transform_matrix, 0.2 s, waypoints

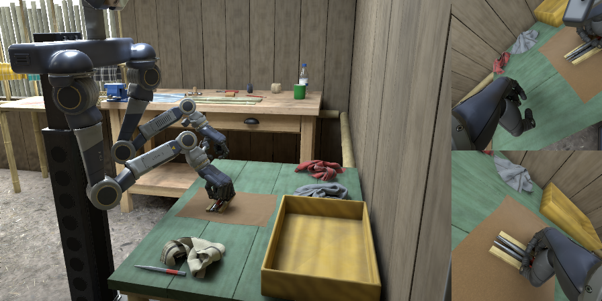R 434 1 12, 0 0 -100, 100 -9 0, 1, tips 18 34 106, 19 57 108, 6 45 64, -10 42 58, -22 41 52. L 347 241 77, 0 1 -100, -100 0 0, 11, tips 17 -29 107, 17 -65 108, 6 -44 74, -10 -40 66, -21 -39 59. Base. Camera 776 -1149 580, -26 92 -30, 97 26 -2
right matrix: 0.092 0.996 -0.002 0.434 0.996 -0.092 -0.003 0.001 -0.003 -0.001 -1.000 0.012; gripper: 0.001; thumb: 0.018 0.034 0.106; index: 0.019 0.057 0.108; middle: 0.006 0.045 0.064; ring: -0.010 0.042 0.058; little: -0.022 0.041 0.052
left matrix: 0.000 -1.000 -0.002 0.347 -1.000 0.000 0.005 0.241 -0.005 0.002 -1.000 0.077; gripper: 0.011; thumb: 0.017 -0.029 0.107; index: 0.017 -0.065 0.108; middle: 0.006 -0.044 0.074; ring: -0.010 -0.040 0.066; little: -0.021 -0.039 0.059
base: 0.000 0.000 0.000

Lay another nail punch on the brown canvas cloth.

right matrix: 0.083 0.997 0.000 0.435 0.997 -0.083 -0.003 0.001 -0.003 0.000 -1.000 0.010; thumb: 0.019 0.038 0.104; index: 0.019 0.053 0.106; middle: 0.006 0.045 0.065; ring: -0.010 0.041 0.058
left matrix: 0.001 -1.000 -0.003 0.347 -1.000 -0.001 0.008 0.241 -0.008 0.003 -1.000 0.077; thumb: 0.017 -0.028 0.106; index: 0.018 -0.066 0.107
